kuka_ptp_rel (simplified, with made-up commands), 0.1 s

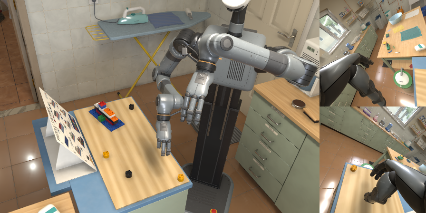R joints -16 29 -25 134 11 -69 15, 420 -174 134, -1 0 -100, 94 34 -1, 52, tips 17 12 124, 27 81 125, 6 81 125, -13 40 66. L joints 104 40 -62 75 -107 91 -124, 592 -44 538, 0 0 -100, -100 0 0, 96, tips 17 13 122, 29 -106 123, 6 -107 125, -18 -107 121. Torso joints 830. Camera 1415 114 1191, -75 -25 -62, -35 93 5

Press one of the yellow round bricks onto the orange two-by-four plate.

R: PTP_REL {A1 2.79, A2 -0.99, A3 -2.20, A4 -3.13, A5 0.40, A6 1.12, A7 -0.89}
R: GRIP(52.5)
